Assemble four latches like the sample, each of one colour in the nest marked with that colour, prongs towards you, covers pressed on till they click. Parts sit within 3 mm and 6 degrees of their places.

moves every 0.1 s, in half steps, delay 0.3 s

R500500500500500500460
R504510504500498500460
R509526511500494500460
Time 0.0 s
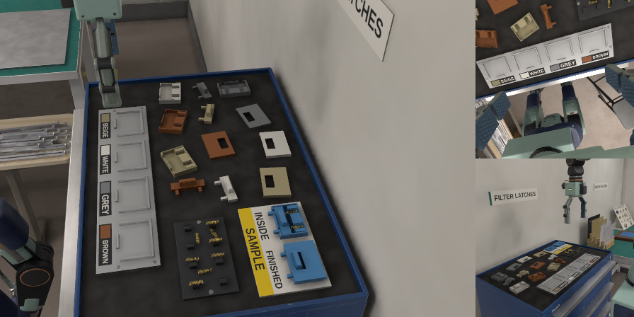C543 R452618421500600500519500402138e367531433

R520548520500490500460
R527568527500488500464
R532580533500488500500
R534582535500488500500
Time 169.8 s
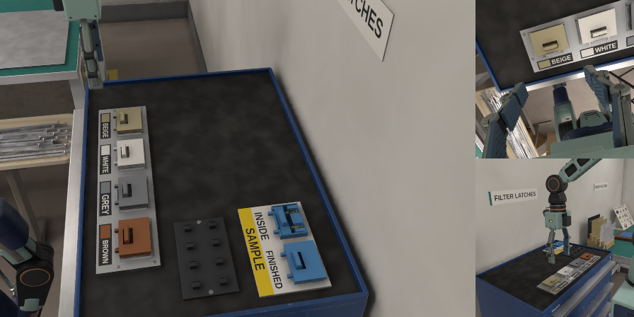C543 R432643469499600500518500402090e363530436

hold
hold
hold
hold
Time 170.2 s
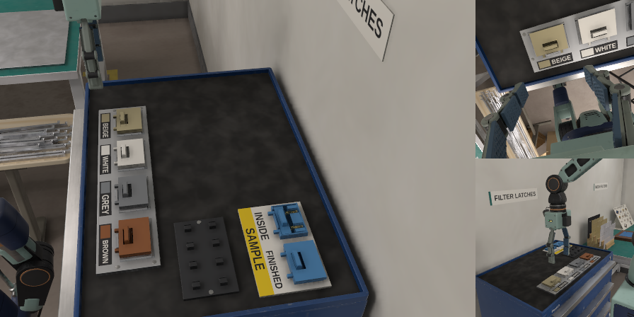C543 R432643469499600500518500402090e363530436

hold
hold
hold
hold
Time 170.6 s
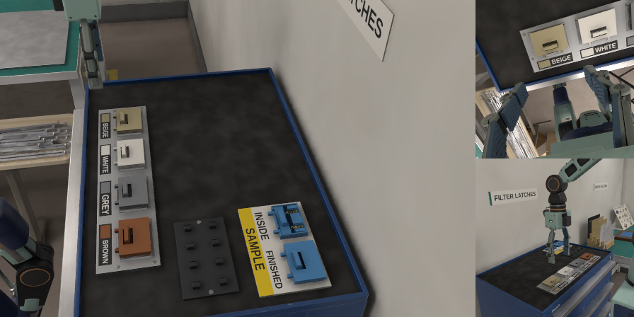C543 R432643469499600500518500402090e363530436

hold
hold
hold
hold
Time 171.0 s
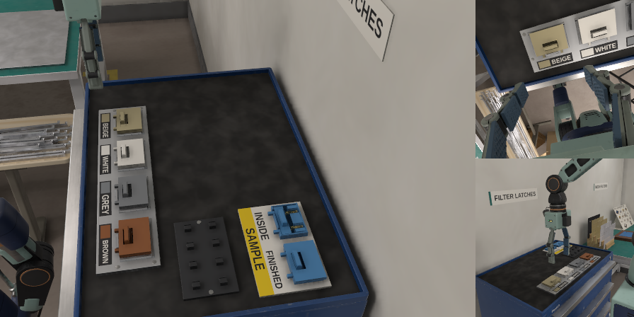C543 R432643469499600500518500402090e363530436

hold
hold
hold
hold
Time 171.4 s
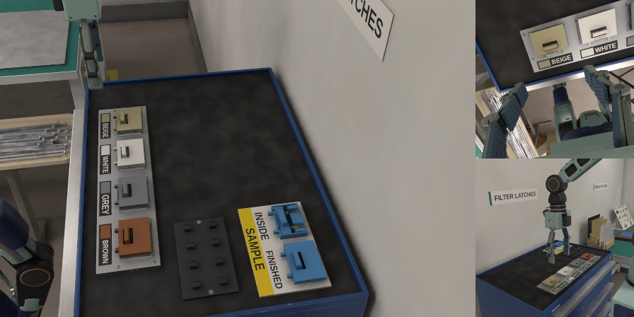C543 R432643469499600500518500402090e363530436

hold
hold
hold
hold
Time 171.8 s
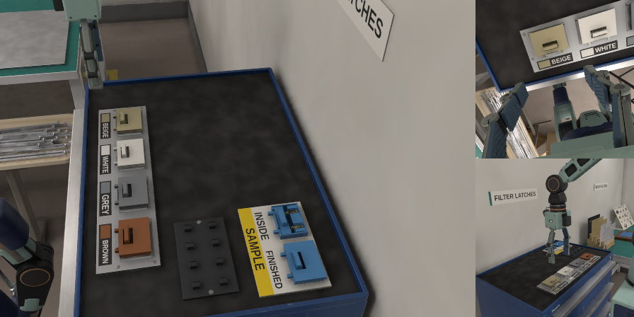C543 R432643469499600500518500402090e363530436

hold
hold
hold
hold
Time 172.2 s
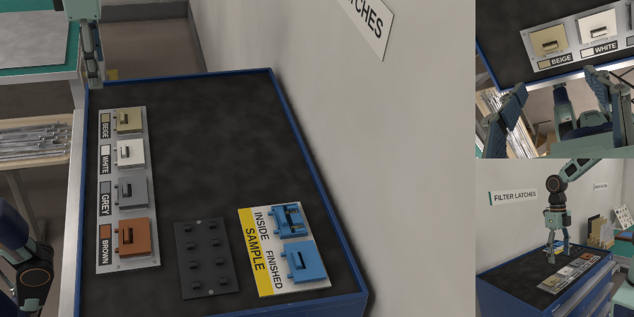C543 R432643469499600500518500402090e363530436

hold
hold
hold
hold
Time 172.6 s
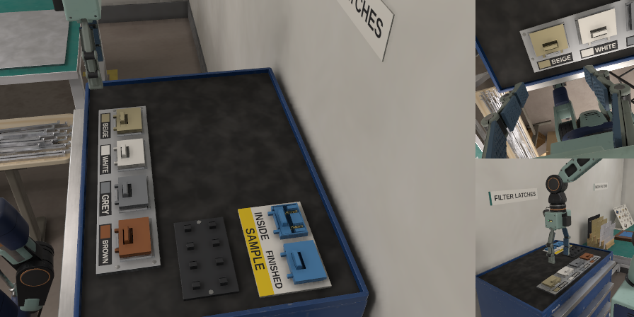C543 R432643469499600500518500402090e363530436

done
